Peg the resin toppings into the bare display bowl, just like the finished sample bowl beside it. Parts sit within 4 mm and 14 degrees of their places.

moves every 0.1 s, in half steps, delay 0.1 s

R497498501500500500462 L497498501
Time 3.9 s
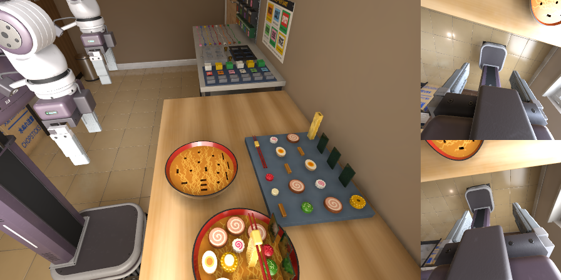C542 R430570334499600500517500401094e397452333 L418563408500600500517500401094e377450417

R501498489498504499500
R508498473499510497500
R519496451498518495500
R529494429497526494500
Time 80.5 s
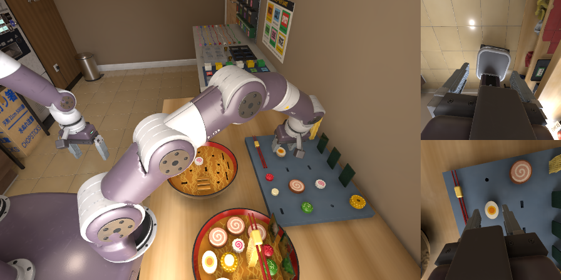C542 R560629389496594534599500511050e510543338 L391625379500600500600500492094e371513341

R498522499
R498524499501498498500
R498518499501498498500
R497510496
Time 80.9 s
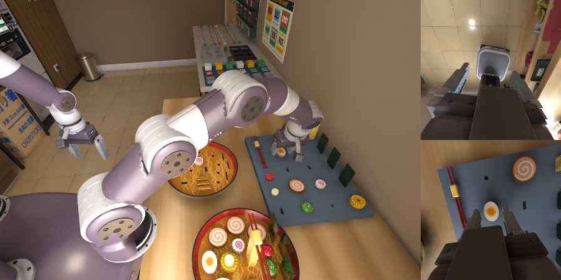C542 R561634389496594534599500512050e511545339 L391625379500600500600500492094e371513341

hold
R498500499
R498498499
R498498499500500500460
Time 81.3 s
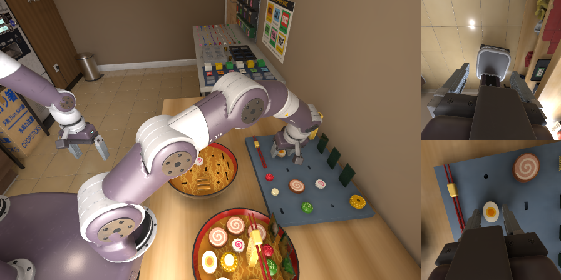C542 R561636389496594534599500513050e512546339 L391625379500600500600500492094e371513341

R498496499500500500460
R498496499500500500460
R497498498500500500490
R497488498500500500490
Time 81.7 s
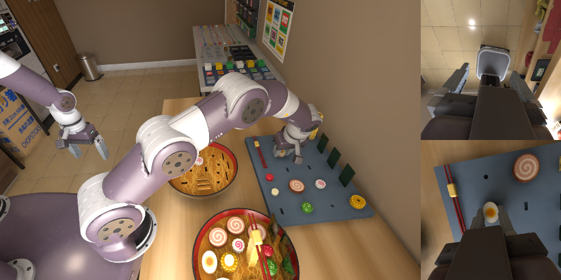C542 R561636389496594534599500513032e512546339 L391625379500600500600500492094e371513341

R498468499500500500490
R490450494500496500500
R473438487500488500500
R454438479500478500500
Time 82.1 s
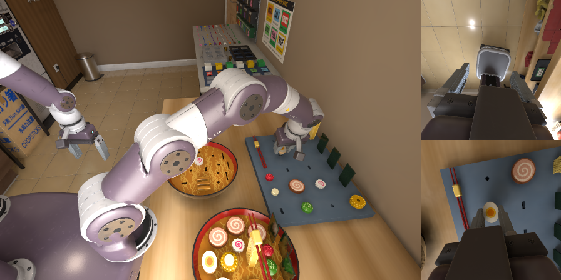C542 R560630389495594534599500514032e510543338 L391625379500600500600500492094e371513341

R440450473500468500500
R429464467499464502500
R427472466499464502500
R426478468499462502500
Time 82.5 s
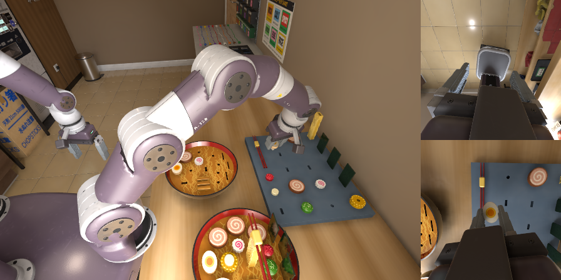C542 R548620383489594532594499534032e503531334 L391625379500600500600500492094e371513341

R426482468499462502500
R426484465500462500500
R427486466500462500500
R427490466499462502500
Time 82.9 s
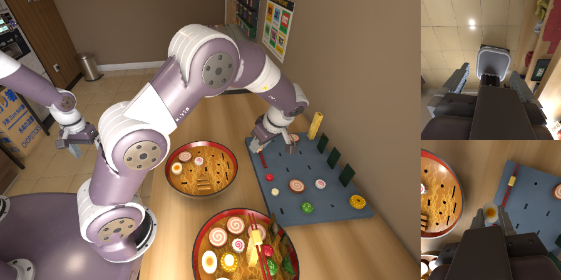C542 R533616376481594528581499559032e495523330 L391625379500600500600500492094e371513341

R426492465499462502500
R426492465499464502500
R427492466499464502500
R427494466500462500500
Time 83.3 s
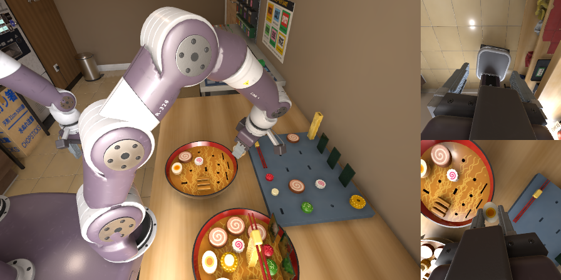C542 R515614368473594521559500580032e485516326 L391625379500600500600500492094e371513341

R427496466500462500500
R428496464499462502500
R428498464499462502500
R427498466500464500500
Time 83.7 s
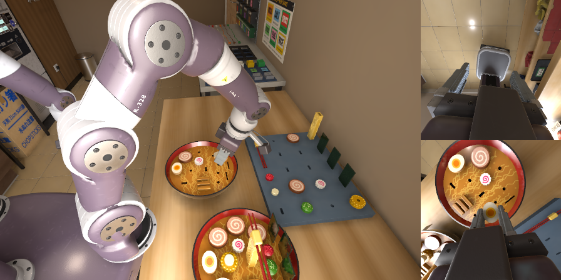C542 R502613362469594513538500593032e479512324 L391625379500600500600500492094e371513341

R427500466500462500500
R430502465499462502500
R428504464499464502500
R436506466500468500500e471488491
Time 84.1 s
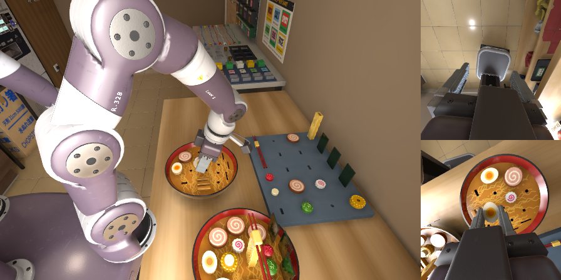C542 R485614353466594503507500600032e469509320 L391625379500600500600500492094e371513341

R448510473500472500500e480492498
R464516482499480502500e493500505
R483522493e505508512
R497520498e509508512
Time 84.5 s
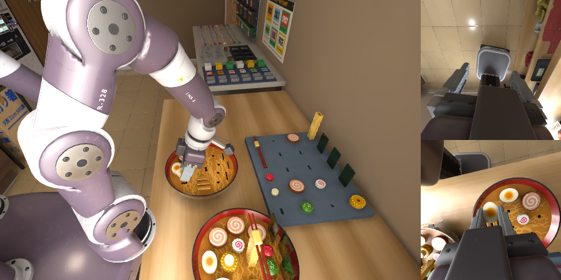C542 R475617348466594496489500599032e467508321 L390625379500600500600500492094e371513341

Re505504507
hold
hold
hold
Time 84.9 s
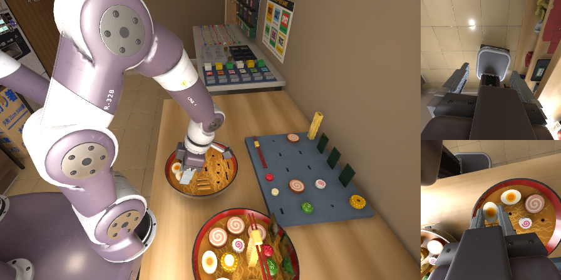C542 R475619348465594496490500599032e468509321 L391625379500600500600500492094e371513341

hold
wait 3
R498502499
R499506497
R499508497499498502500
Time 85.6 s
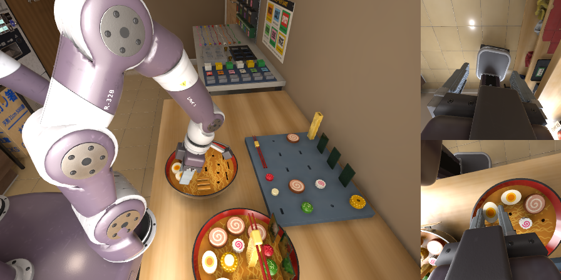C542 R475620348465594496490500599032e468509322 L391625379500600500600500492094e371513341

R499508497
R498508499500500500500
R498510499
R498510499
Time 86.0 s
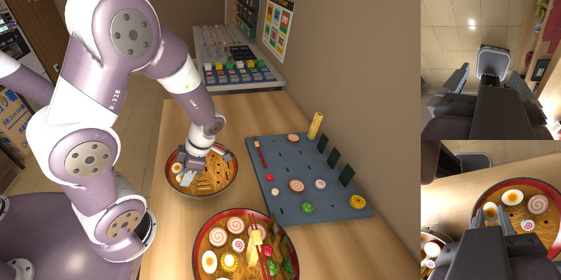C542 R475622348465593496489500599032e470510323 L391625379500600500600500492094e371513341

R498508499
R498508499
R498508499
R498506499
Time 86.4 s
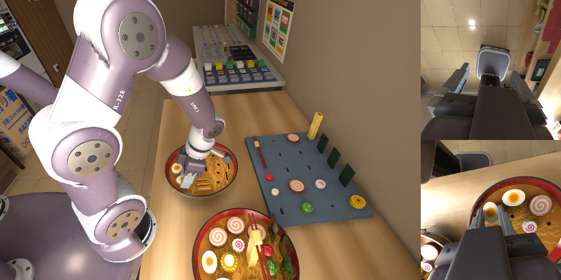C542 R475625348465593496489500599032e471511325 L391625379500600500600500492094e371513341

hold
hold
R498498499
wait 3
R498498499500500500510
R498498499500500500507
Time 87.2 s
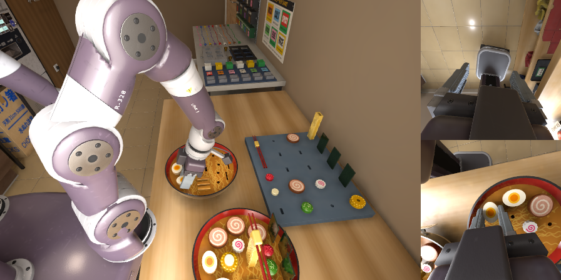C542 R475625348465593496489500599032e471511325 L391625379500600500600500492094e371513341

hold
hold
R499494497
R499480497
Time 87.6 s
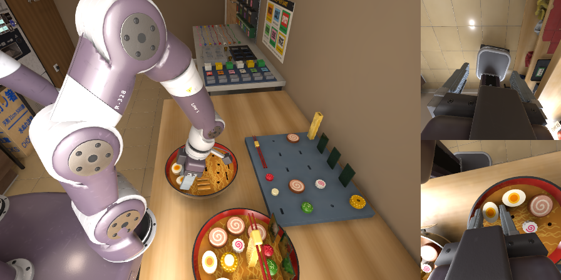C542 R475625348465593496489500599039e471511325 L391625379500600500600500492094e371513341

R501460498500502500500
R506440501500508500500
R514432503500516500500
R524442507502524501500
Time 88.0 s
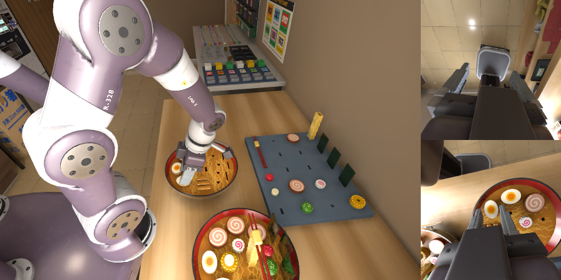C542 R476615349465594498494500600039e465507318 L391625379500600500600500492094e371513341

R532458509502532501506
R535470511500538500500
R535476511501538498500
R536480509503536499500
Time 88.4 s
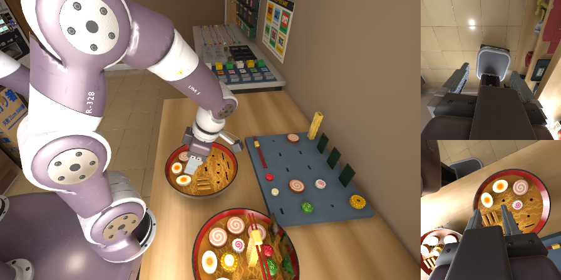C542 R482607351465594506515499599045e464505315 L391625379500600500600500492094e371513341

R536484509502536501500
R536488509500536500500
R535488511501538498500
R535488511503538499500
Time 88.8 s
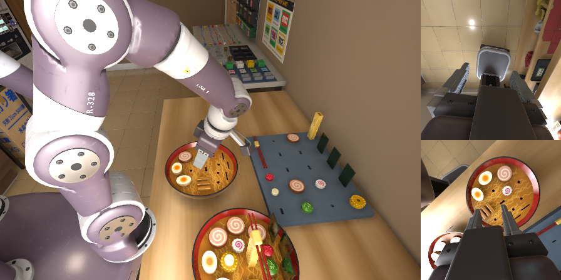C542 R492603353469593518545498589045e466505313 L391625379500600500600500492094e371513341

R536490509503536499500
R537492507501536498500
R538492510501536498500
R536492509502536501500
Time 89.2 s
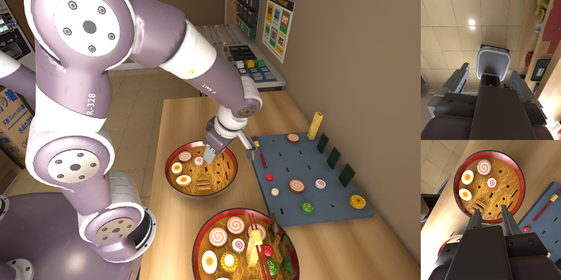C542 R499601355475593526566497575045e467505313 L391625379500600500600500492094e371513341

R536494509502538501500
R538496510501538498500
R537496507501536498500
R537496507503536499500
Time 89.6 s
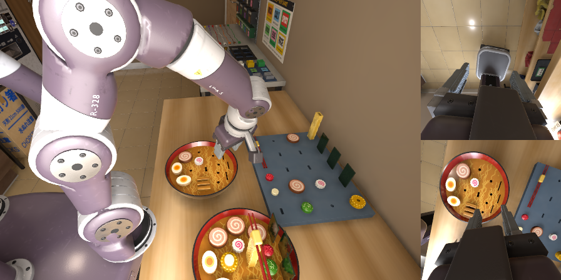C542 R508601358483593532585497553045e469505313 L391625379500600500600500492094e371513341

R539496508503538499500
R539498508501538498500
R537498507501536498500
R537500507503536499500
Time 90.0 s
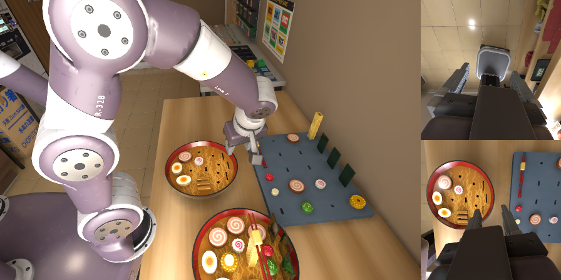C542 R518600360495593537597496524045e471506313 L391625379500600500600500492094e371513341

R537500507503538499500
R537500507501538498500
R537500507501536498500
R538502505503536499500
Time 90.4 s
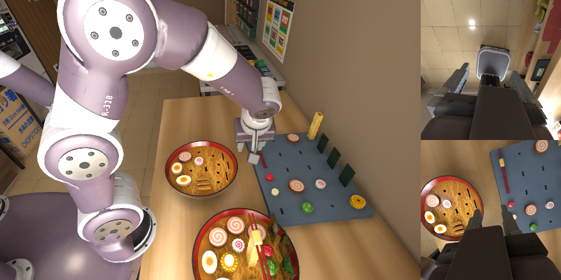C542 R526601362506592538600496495045e474507315 L391625379500600500600500492094e371513341

R538504505503538499500
R536504504500538500500
R536504504500536500500
R536504504503536499500
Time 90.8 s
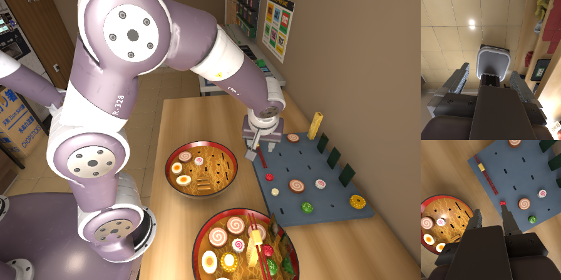C542 R534602363515592536595496470045e476508316 L391625379500600500600500492094e371513341

R536506504503538499500
R536506504501538498500
R538506505501538498500
R536508504501538498500
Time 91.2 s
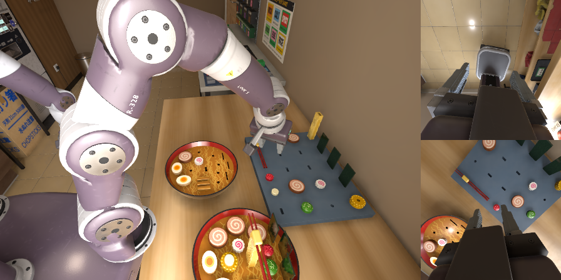C542 R543604365525592531583496445045e480510319 L391625379500600500600500492094e371513341

R535510503501538498500
R536510502503538499500
R537510503503538499500
R536512502501536498500
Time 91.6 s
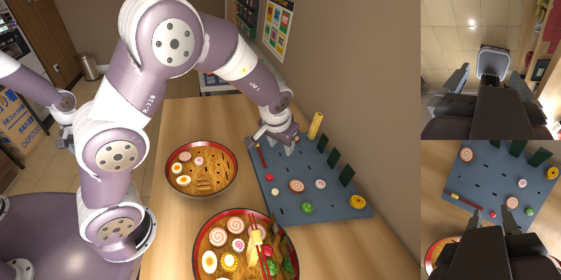C542 R552606366533591524564496423045e484512323 L391625379500600500600500492094e371513341

R536512502501538498500
R536514502503538499500
R536514502503538499500
R534516501501538498500
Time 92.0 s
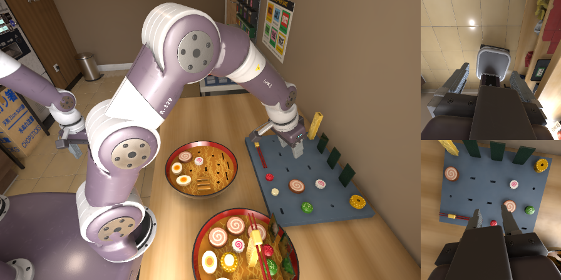C542 R560610367539591515541497409045e490517328 L391625379500600500600500492094e371513341

R533518503501538498500
R533520503503538499500
R534520501503538499500
R534522501501538498500
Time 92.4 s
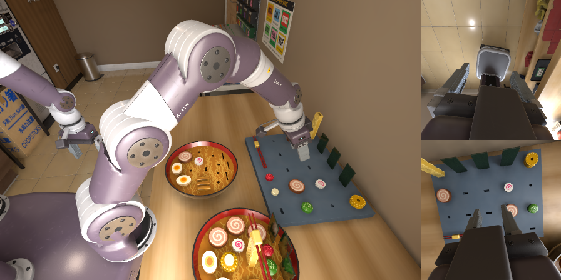C542 R568614368542591504513498401045e496524333 L391625379500600500600500492094e371513341

R533522503501538498500
R533524503503536499500
R530526503503534499500
R527526501501532498500
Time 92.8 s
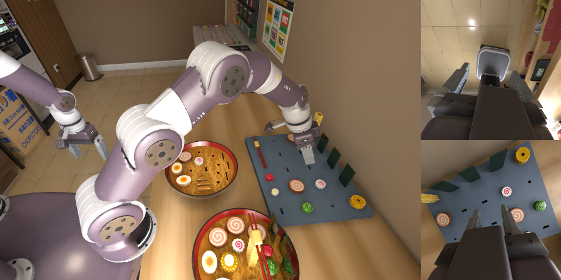C542 R576620369541591492484499401045e503533339 L391625379500600500600500492094e371513341

R522522501501528498500
R520518502501522498500
R513512501501516498500
R504506500
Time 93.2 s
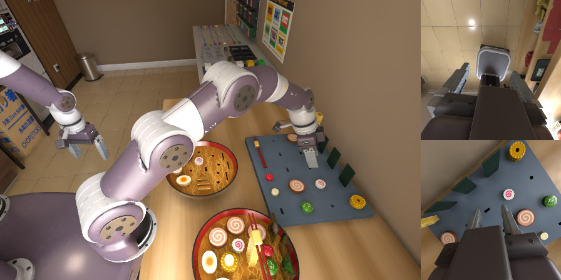C542 R582626369539591484463499407045e508543343 L391625379500600500600500492094e371513341

hold
hold
hold
B498500500
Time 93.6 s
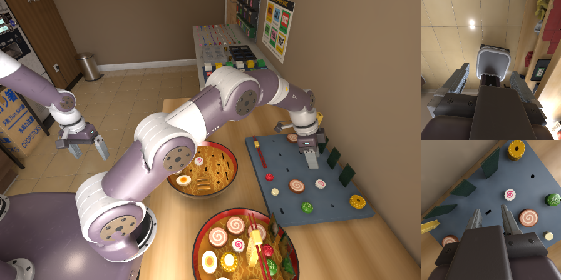C542 R583627369539591483460500408045e509545343 L391625379500600500600500492094e371513341

B489497499
B475494498
R500496491 B464491497
B460490497
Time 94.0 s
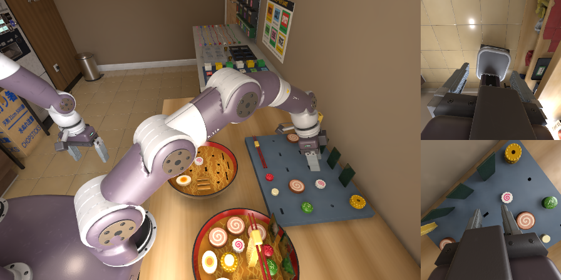C542 R584627365539591482460499408045e510545338 L392626375500600500600500492094e372513336

B468492498
B484496499
hold
hold
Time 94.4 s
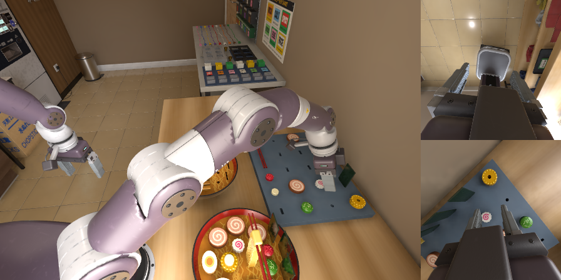C542 R587626347538591484459501409045e512545324 L395625359500600501600500491094e374513323

hold
hold
hold
hold
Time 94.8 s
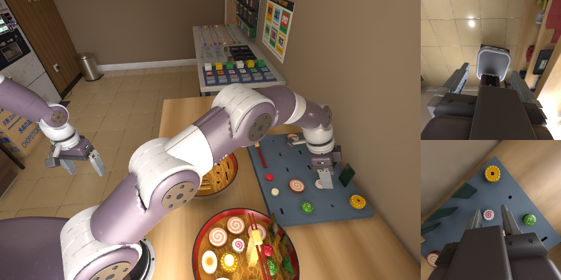C542 R586627350539591483460500409045e512545324 L394625361500600500600500491094e374513323

hold
R495494509
R493492517
R494506515
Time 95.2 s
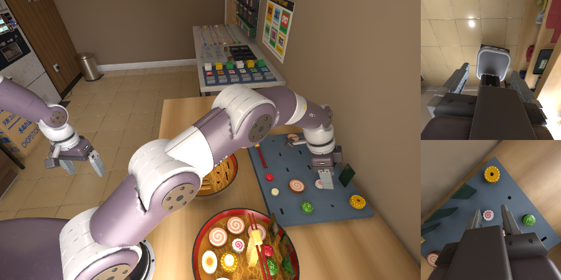C542 R586626350539591483460500409045e512545324 L394625361500600500600500491094e374513323

R498520508
R498522503
R497516501
R498506499
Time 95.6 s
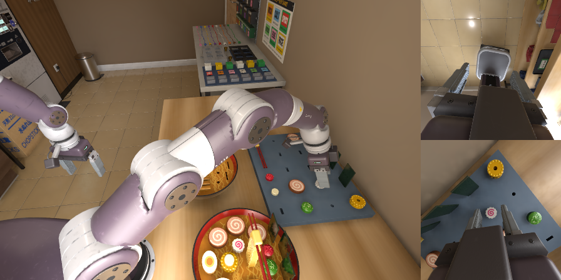C542 R586630353538591483459500409045e512549326 L394625361500600500600500491094e374513323

hold
hold
hold
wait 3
R498510499
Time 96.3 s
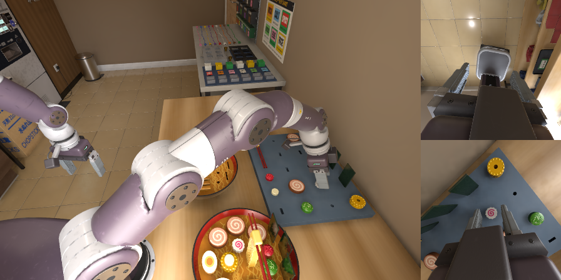C542 R586631353539591483460500409045e512549326 L394625361500600500600500491094e374513323

R498520499
R498520499
R498514499
R498506499
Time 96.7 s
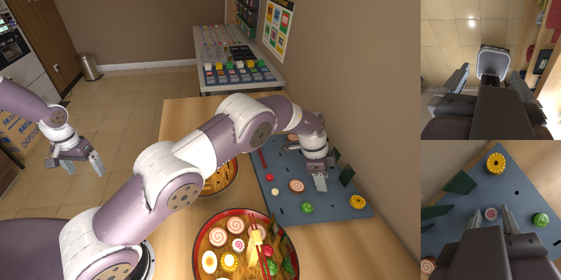C542 R586635353538591483459500409045e513551327 L394625361500600500600500491094e374513323

hold
hold
R498498499500500500460
R498498499500500500460
R498496499500500500466
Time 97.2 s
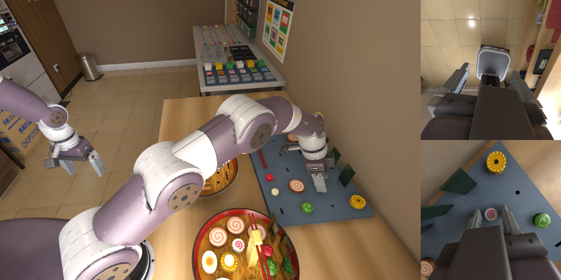C542 R586636353538591483459500409027e513552327 L394625361500600500600500491094e374513323

hold
R497486496
R497468496
R488448498
